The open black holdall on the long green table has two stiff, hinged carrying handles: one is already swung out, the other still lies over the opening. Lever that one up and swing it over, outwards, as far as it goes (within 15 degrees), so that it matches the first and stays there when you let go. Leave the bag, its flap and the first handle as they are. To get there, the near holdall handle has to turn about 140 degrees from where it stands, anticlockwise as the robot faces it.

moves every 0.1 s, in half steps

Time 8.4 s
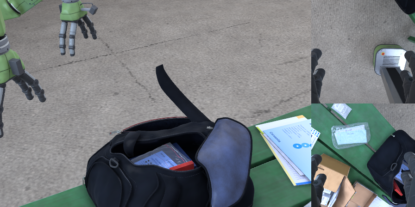C532 R414606422500600500537500593126t518426647i518574647m482574647r482426647e341567433 L427617547500600500463500407126t518574647i518426647m482426647r482574647e355582540

R496498499 L497498499
L498500488499500496500
L500504475498502488500
L501508455495502480500
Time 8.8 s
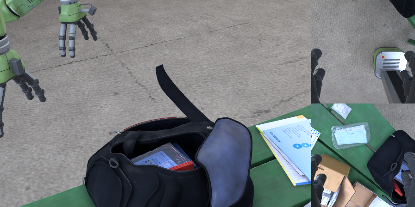C532 R415606422500600500537500593126t518426647i518574647m482574647r482426647e341567433 L427618544504600499463501407126t518574647i518426647m482426647r482574647e354584539

L505514437493502475500
R495498498 L508518425491504469500
L508522421490504465500
L508524419489504463500
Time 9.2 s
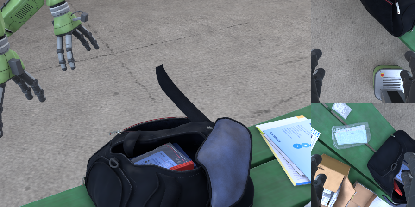C532 R414606422500600500537500593126t518426647i518574647m482574647r482426647e341567433 L431622527528596493461504408126t518574647i518426647m482426647r482574647e347598535

L509524416489504463500
L510524418489506463500
L510526418489506463500
L510530418489504463500
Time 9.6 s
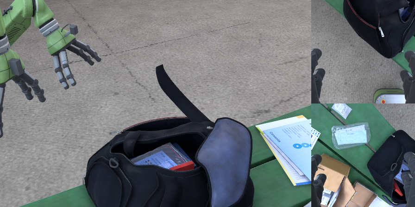C532 R414606422500600500537500593126t518426647i518574647m482574647r482426647e341567433 L434628510551585485459508409126t518574647i518426647m482426647r482574647e338613531

L512532418489504463500
L512534418489504463500
L512536418489504463500
L512536418489504463500
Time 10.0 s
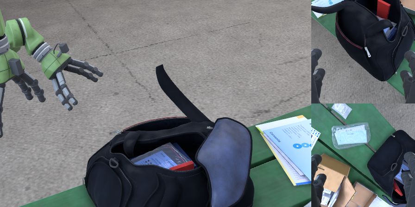C532 R414606422500600500537500593126t518426647i518574647m482574647r482426647e341567433 L437634494568570479460512409126t518574647i518426647m482426647r482574647e328624529

L512540418489504463500
L512542418489504463500
L512544418489504463500
L513544421489504463500
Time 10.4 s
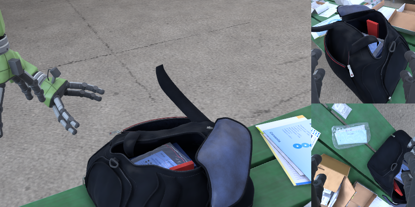C532 R414606422500600500537500593126t518426647i518574647m482574647r482426647e341567433 L441644475584546473461517409126t518574647i518426647m482426647r482574647e322631529

L512542426490504465500
L509534435492504471500
L506526451493504479500
L503516471496504489500
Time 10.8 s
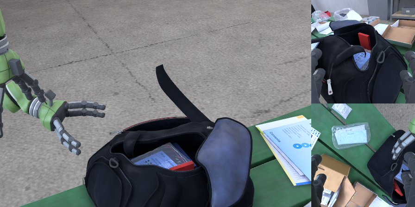C532 R414606422500600500537500593126t518426647i518574647m482574647r482426647e341567433 L443649463590529469462520409126t518574647i518426647m482426647r482574647e323635527

Re504498499 Le507510495
hold
L498498501
hold
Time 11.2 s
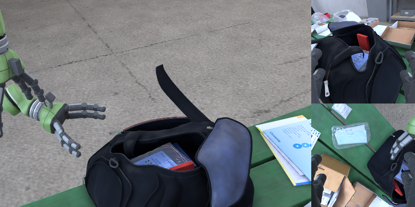C532 R414606422500600500537500593126t518426647i518574647m482574647r482426647e341567433 L443650462591528468462520410126t518574647i518426647m482426647r482574647e323636527

L498502494
L500508487
L503518471
L506528456
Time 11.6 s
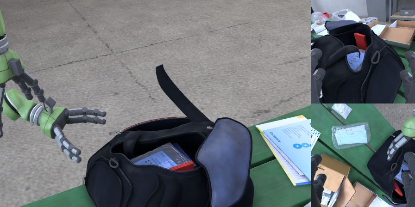C532 R414606422500600500537500593126t518426647i518574647m482574647r482426647e341567433 L444653458591528468462520410126t518574647i518426647m482426647r482574647e325636525

L511534445
L516538443
L525532449
L529526460498502501500
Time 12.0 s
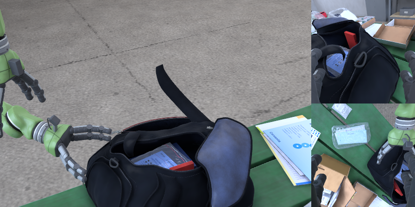C532 R414606422500600500537500593126t518426647i518574647m482574647r482426647e341567433 L449661446591527468462520410126t518574647i518426647m482426647r482574647e332636517

L531518472
L531510485
L531504491500500500500
L530504494
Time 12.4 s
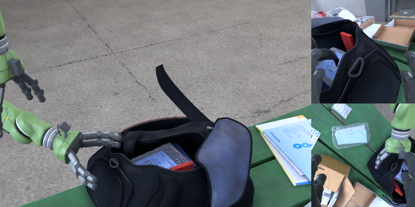C532 R414606422500600500537500593126t518426647i518574647m482574647r482426647e341567433 L456663443591527468462520410126t518574647i518426647m482426647r482574647e339633512

L527504493
L527504493
L523500494498500501500
L520494497494498502500
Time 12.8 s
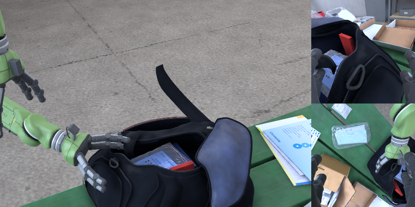C532 R414606422500600500537500593126t518426647i518574647m482574647r482426647e341567433 L462664441590527467462519409126t518574647i518426647m482426647r482574647e345630509

L518482502491498503500
L511472507485496505500
L506458511477494506500
L505448513473494507500
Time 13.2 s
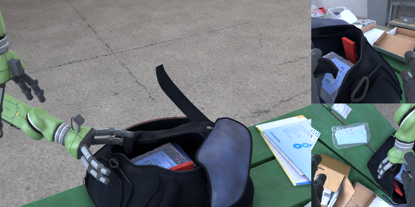C532 R414606422500600500537500593126t518426647i518574647m482574647r482426647e341567433 L464658443591527467465505407126t518574647i518426647m482426647r482574647e346629509

L505444520469494509500
L506442523465492510500
L507444527465492510500
L509446531465492510500
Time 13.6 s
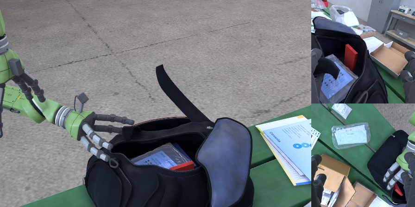C532 R414606422500600500537500593126t518426647i518574647m482574647r482426647e341567433 L466646447590525466470479407126t518574647i518426647m482426646r482574647e345629512

L511450538465492510500
L511456543465492510500
L511460545465492510500
L512464547465492510500
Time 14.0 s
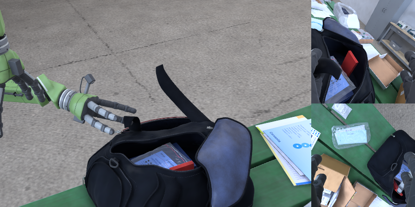C532 R414606422500600500537500593126t518426647i518574647m482574647r482426647e341567433 L469637456591523465478453414126t518574647i518426647m482426647r482574647e344629516

L513468550465494510500
L514474552463494509500
L514478552463494509500
L515482554465494510500
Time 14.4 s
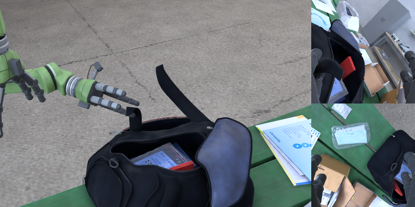C532 R414606422500600500537500593126t518426647i518574647m482574647r482426647e341567433 L472632467591520463486431429126t518574647i518426647m482426647r482574647e344629520

L515486554465494510500
L515490554465494508500
L515492554465494508500
L515498556465494508500
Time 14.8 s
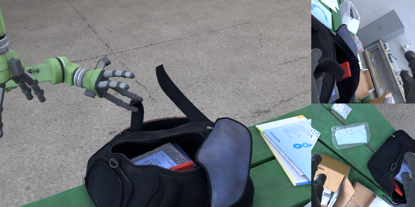C532 R414606422500600500537500593126t518426647i518574647m482574647r482426647e341567433 L476630479591516462494414449126t518574647i518426647m482426647r482574647e345629524

L515504554463496509500
L515508554463496509500
L514512552465496510500
L513518550465496510500
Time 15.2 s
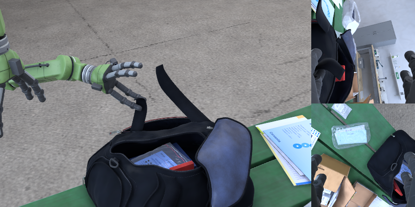C532 R414606422500600500537500593126t518426647i518574647m482574647r482426647e341567433 L479633490591512461502403474126t518574647i518426647m482426647r482574647e346630528

L512520547465498508500
L511520543467498507500
L507520533472498505500
L506516523479498505500
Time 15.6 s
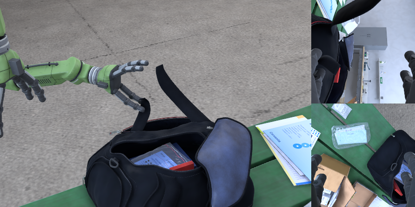C532 R414606422500600500537500593126t518426647i518574647m482574647r482426647e341567433 L482637499591508460507400496126t518574647i518426647m482426647r482574647e347632531

L497510516486500503500
L487502511
L476498510
L466496512
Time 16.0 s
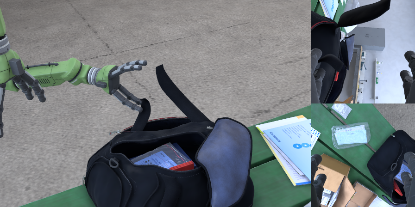C532 R414606422500600500537500593126t518426647i518574647m482574647r482426647e341567433 L480638501591507460508400501126t518574647i518426647m482426647r482574647e345633533

L457494515
L450492520
L444488522
L440484523
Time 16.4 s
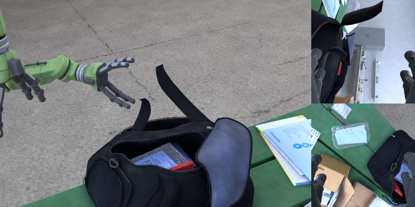C532 R414606422500600500537500593126t518426647i518574647m482574647r482426647e341567433 L470637505591507460508400501126t518574647i518426647m482426647r482574647e336636534

L440476523
L442468522
L453468516
L470474511
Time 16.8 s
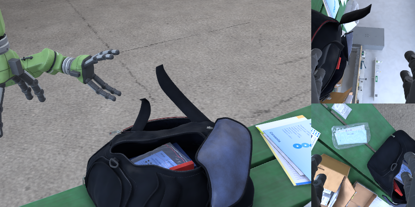C532 R414606422500600500537500593126t518426647i518574647m482574647r482426647e341567433 L458631510591507460508400501126t518574647i518426647m482426647r482574647e325637535

L485484505
hold
hold
hold
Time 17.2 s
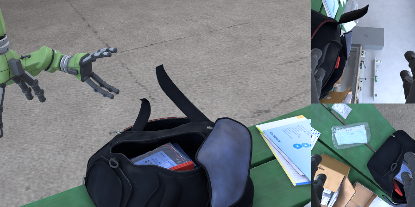C532 R414606422500600500537500593126t518426647i518574647m482574647r482426647e341567433 L457630510591507460508400501126t518574647i518426647m482426647r482574647e323637535

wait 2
L496496499
L494496500
L494496500
hold
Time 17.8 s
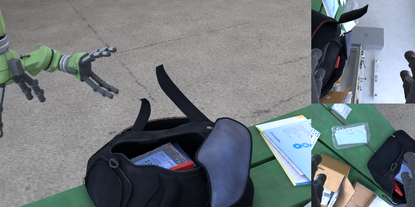C532 R414606422500600500537500593126t518426647i518574647m482574647r482426647e341567433 L457630511591507460507400501126t518574647i518426647m482426647r482574647e323637535

hold
L497498499
hold
hold
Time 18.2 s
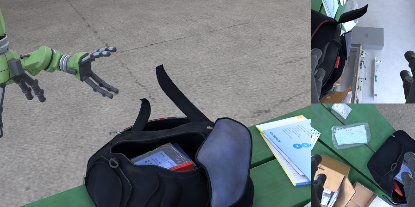C532 R414606422500600500537500593126t518426647i518574647m482574647r482426647e341567433 L457630510591507460507400501126t518574647i518426647m482426647r482574647e323637535

hold
hold
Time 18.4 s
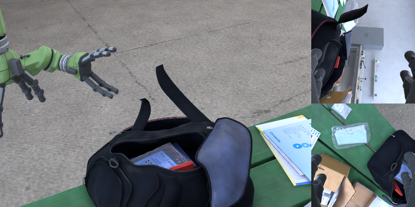C532 R414606422500600500537500593126t518426647i518574647m482574647r482426647e341567433 L457630510591507460507400501126t518574647i518426647m482426647r482574647e323637535

hold
hold
hold
hold
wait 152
done
